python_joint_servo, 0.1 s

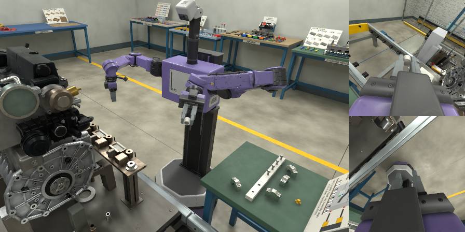R joints 98 109 88 134 53 117 -163, 317 -412 176, 0 0 -100, -50 -86 0, 30. L joints 158 61 39 127 19 90 -109, 562 337 415, 86 42 -30, 46 -88 10, 20. Torso joints 667. Base. Camera 1148 726 823, -69 -53 -49, -62 78 3
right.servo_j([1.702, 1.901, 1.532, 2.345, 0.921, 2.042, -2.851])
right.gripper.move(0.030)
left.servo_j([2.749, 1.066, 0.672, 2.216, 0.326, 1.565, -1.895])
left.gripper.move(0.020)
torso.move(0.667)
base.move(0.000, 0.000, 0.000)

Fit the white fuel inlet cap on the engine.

right.servo_j([1.702, 1.904, 1.532, 2.346, 0.921, 2.042, -2.853])
left.servo_j([2.749, 1.064, 0.674, 2.216, 0.326, 1.567, -1.893])
left.gripper.move(0.000)
base.move(0.011, -0.001, -0.120)
